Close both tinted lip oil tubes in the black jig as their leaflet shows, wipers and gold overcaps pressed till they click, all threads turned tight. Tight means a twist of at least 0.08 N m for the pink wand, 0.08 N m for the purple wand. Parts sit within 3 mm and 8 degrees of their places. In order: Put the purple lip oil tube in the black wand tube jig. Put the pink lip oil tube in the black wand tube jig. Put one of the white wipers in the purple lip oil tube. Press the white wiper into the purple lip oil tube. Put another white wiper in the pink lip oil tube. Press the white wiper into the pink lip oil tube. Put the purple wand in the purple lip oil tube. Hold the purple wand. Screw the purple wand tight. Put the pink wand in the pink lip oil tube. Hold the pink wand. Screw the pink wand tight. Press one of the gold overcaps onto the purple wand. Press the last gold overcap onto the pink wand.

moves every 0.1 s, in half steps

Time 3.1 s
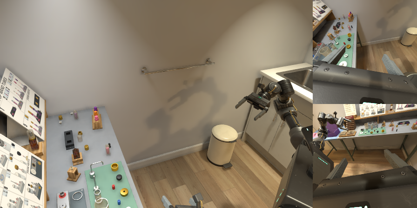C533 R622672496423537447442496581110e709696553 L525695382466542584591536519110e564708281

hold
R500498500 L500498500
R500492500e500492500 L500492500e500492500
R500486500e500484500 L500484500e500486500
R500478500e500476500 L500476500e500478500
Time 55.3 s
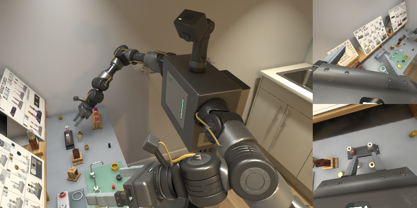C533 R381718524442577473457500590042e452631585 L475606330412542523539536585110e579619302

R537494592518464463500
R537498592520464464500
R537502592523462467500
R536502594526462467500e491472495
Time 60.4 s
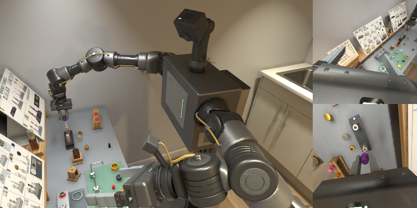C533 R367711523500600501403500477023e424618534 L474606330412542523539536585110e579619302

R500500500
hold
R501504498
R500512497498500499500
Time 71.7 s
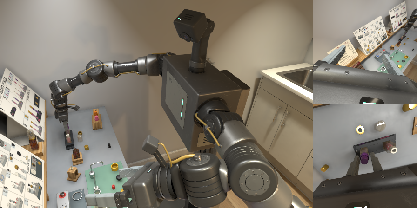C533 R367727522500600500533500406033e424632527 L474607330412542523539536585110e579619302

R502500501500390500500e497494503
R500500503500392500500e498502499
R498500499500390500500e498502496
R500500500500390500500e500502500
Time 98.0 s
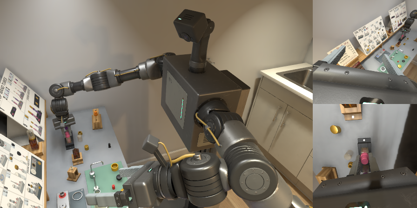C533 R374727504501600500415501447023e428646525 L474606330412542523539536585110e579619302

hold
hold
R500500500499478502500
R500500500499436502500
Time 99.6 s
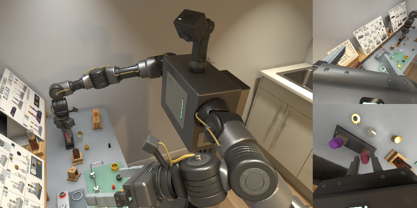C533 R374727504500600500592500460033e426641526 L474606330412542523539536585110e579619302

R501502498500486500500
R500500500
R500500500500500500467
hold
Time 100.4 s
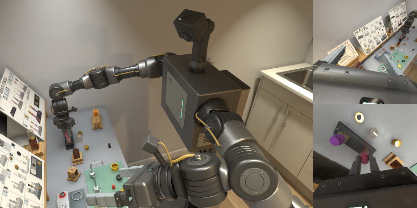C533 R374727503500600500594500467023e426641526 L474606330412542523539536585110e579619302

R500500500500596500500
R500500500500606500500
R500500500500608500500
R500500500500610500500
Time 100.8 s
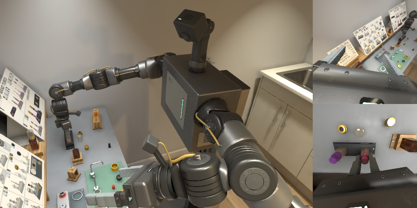C533 R374727504500600500559500419023e427643525 L474606330412542523539536585110e579619302

R500500500500608500500
R500500500500608500500
R500500500500608500500
R500500500500610500500
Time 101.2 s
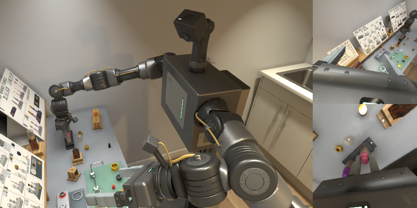C533 R374727504501600500478500402023e427645525 L474606330412542523539536585110e579619302

R501500498499602502500
R500500497499586502500
R498500499499570502500
R498500499500554500500
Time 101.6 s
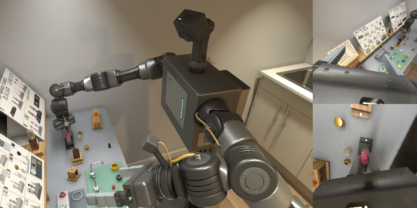C533 R374727504500600500426500433023e428646525 L474606330412542523539536585110e579619302

R498500499500536500500
hold
hold
hold
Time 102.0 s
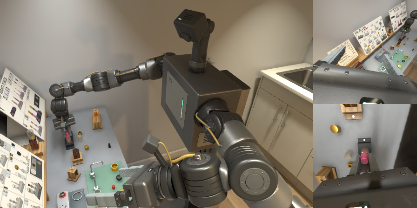C533 R374727504500600500416501445023e428647525 L474606330412542523539536585110e579619302

R500500500499502502515
hold
R500500500500500500500
hold
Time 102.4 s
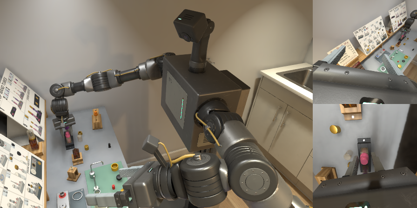C533 R374727504500600500416500446038e428647525 L474606330412542523539536585110e579619302

R497488500500498500506e495480503
R496472505e490460515
R498458509500498500500e488450524
R497458516500488503500e488454532
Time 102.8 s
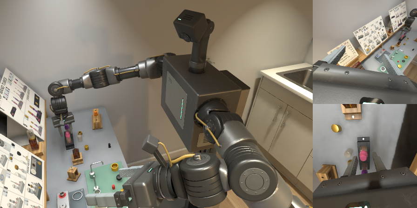C533 R373723504500600500417500445044e426641527 L474607330412542523539536585110e579619302

R485466532505452510500e500464550
R475474550508420518500
R469478561514402520500
R466478561517400520500
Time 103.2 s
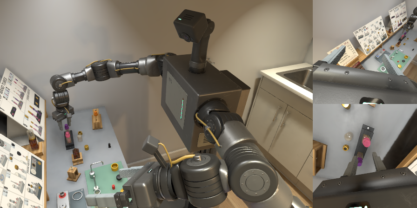C533 R369717513489599503450497413044e427635540 L474607330412542523539536585110e579619302

R466480558521402518500
R468482559524402518500
R468484559530402518500
R468486562533404517500
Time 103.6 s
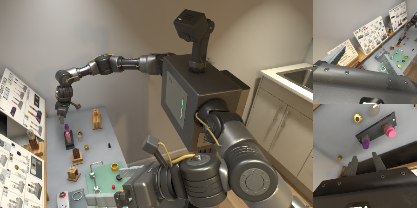C533 R363713525473596507516511402044e430631552 L474607330412542523539536585110e579619302

R468490562538406517500
R467494564542408515500
R468500559546410513500
R468504559549412513500
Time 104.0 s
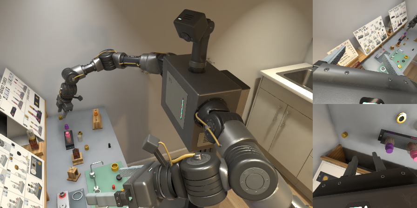C533 R356712537458590511568539438044e434629561 L474606330412542523539536585110e579619302

R469512558552412513500e515488531
R469518558556414511500
R472526555560416510500
R473532553563418509500
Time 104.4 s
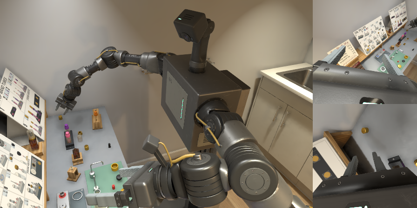C533 R350715548444581514582556504044e436628566 L475606330412542523539536585110e579619302

R474538549567422510500
R474540546570424510500
R476540543572428509500e504538495
R477536546573432507500e511546499
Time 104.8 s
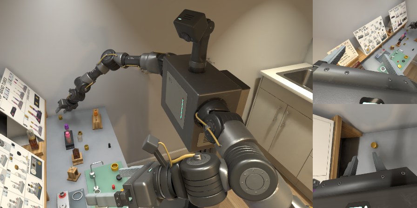C533 R345723558431570517559542569044e437632565 L474607330412542523539536585110e579619302

R480534541569440506500e513550498
R481530534561450505500e511552493
R486526525549462505500e508544491
R490518518536474504500
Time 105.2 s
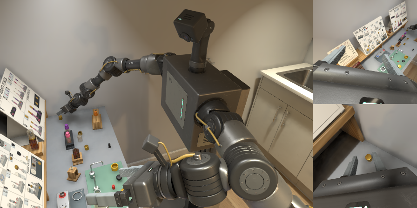C533 R341729565422560518529507596044e439642564 L474606330412542523539536585110e579619302

hold
R499502502506496502500
hold
R500500500500500500500
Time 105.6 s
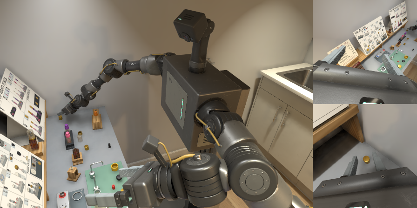C533 R340730566420558519523500597044e439644563 L474606330412542523539536585110e579619302

hold
hold
R494514500
R486532504
R483546504
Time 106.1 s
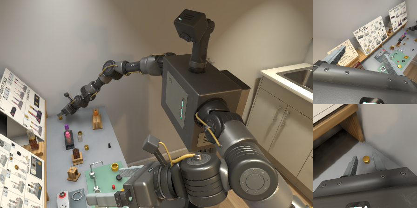C533 R339733567421558519523500597044e438647560 L475606330412542523539536585110e579619302

R486544504
R492536503
R496526502
R497514500
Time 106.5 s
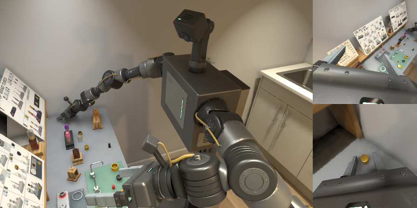C533 R337741567421558518523500597044e439658551 L474606330412542523539536585110e579619302

hold
hold
R502500501500500500460
R502500501500500500460
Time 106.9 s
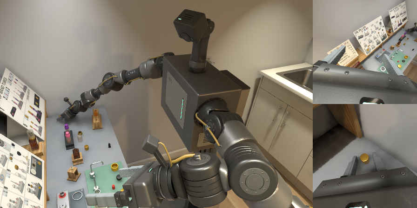C533 R337742567421558519523500597044e439659550 L474606330412542523539536585110e579619302

R502500501500500500460
R500500500500500500472
hold
hold
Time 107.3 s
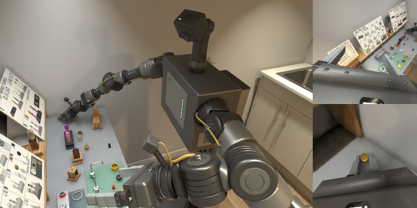C533 R337742567421558519523500597023e439659550 L474606330412542523539536585110e579619302

hold
hold
R504474493500498500500
R510446482500494500500
R520420467500486500500
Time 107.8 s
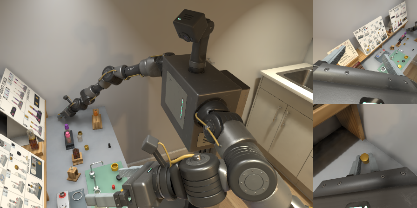C533 R338735565420558517520500598023e438652556 L474607330412542523539536585110e579619302

R533410449500478500500e514406594
R538404438500474500500e524410586
R540408432498472499500
R546432421498472499500
